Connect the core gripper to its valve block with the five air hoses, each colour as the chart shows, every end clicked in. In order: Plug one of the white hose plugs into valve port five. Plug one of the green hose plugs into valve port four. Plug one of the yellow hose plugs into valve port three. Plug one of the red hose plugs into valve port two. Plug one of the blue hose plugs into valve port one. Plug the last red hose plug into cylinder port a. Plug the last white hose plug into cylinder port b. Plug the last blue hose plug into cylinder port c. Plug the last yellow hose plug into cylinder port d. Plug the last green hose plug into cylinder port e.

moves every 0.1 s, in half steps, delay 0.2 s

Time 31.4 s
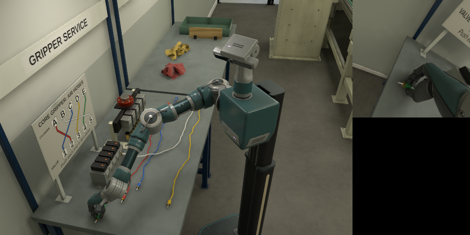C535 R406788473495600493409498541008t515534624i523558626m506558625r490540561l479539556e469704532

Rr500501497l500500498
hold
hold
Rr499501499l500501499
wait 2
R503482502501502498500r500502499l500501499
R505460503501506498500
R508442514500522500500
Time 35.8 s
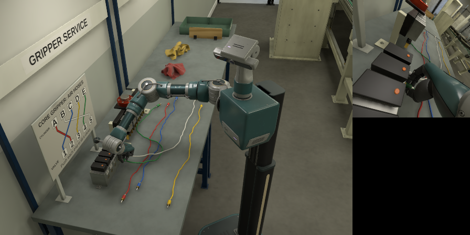C535 R424780554492600504538500593008t515535624i523558626m505558625r490543556l478541551e463695585

R483494497500504507500
R479496497500504507500t504528488i497485494m500487494
R476496497500504507500
R475496499500502507500i497484493
R480496498
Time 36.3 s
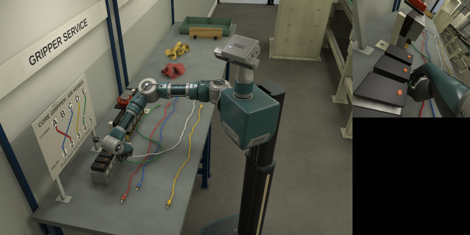C535 R422779553490599504540500592007t514536624i524558626m506559625r490543556l478541551e463695583

hold
hold
R488496497500496500500
R494498499498494496500
R505498499498496496500
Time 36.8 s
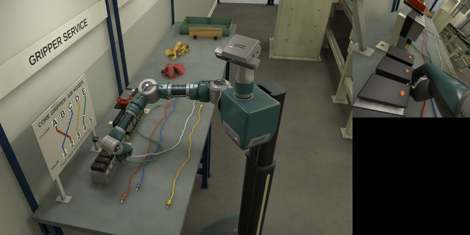C535 R421779554489599505541500591007t513537624i525559626m506560626r490543556l478541551e463695583

R514500497
R515500495
hold
hold
R505498499i495484494
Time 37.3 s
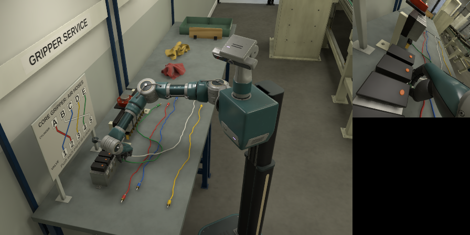C535 R422780554491600504539500592007t516537624i525559626m507559626r490543556l478541551e463695584

R501498498t501518492i496489496m499491495r500499502l500499501
Rt500502498i498501498m499502498r500499504l501499503
Rt500490500i500508499m500509499r500497507l501498507
Rt499489501i500509500m500510500r500498508l501499505
Rt499489501i500508500r500499505
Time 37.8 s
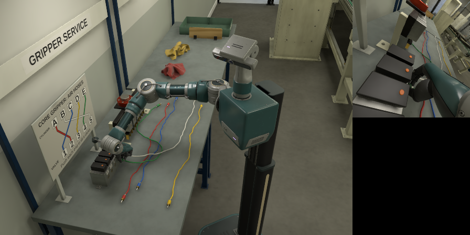C535 R422779554491600504539500592009t516536624i524560626m507559625r490542558l478541552e463695584

Rt500495501i500503501m500502501r500500502l500500502
Rt500499500r500500501
R504496500i500499500l500500502
R510482499500498500500
R522466494500494500500
